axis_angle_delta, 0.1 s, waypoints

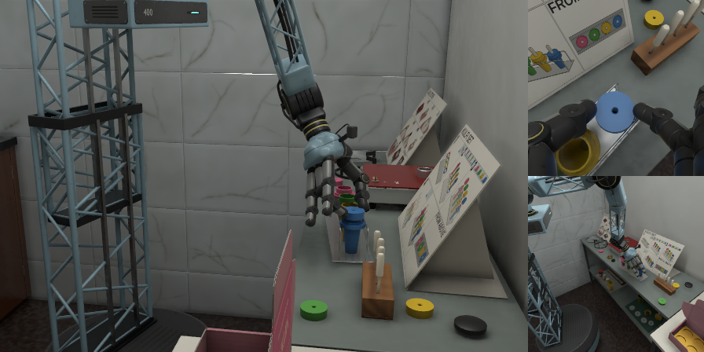R 736 -92 120, 56 -27 -79, -41 -91 2, 43, tips 0 -35 176, 30 103 173, 0 31 178, -30 103 173. Camera 1111 -1269 527, -43 86 -27, 89 45 0

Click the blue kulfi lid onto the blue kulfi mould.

position: 0.0 0.0 -0.4; gripper: 2.9; thumb: 0.0 0.6 -0.1; index: 0.0 0.5 -0.3; middle: 0.0 -1.0 -0.2; ring: 0.0 0.5 -0.3
